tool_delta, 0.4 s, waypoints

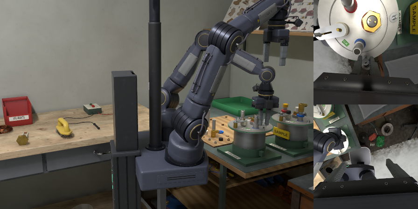R 455 160 1313, 0 100 0, 20 0 -98, 110. L 487 463 1477, 0 100 0, 99 0 15, 20. Base. Camera 655, 0 25 97, 100 1 0

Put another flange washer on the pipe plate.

R500500500500500500500 L502500500500500500480 B500500500
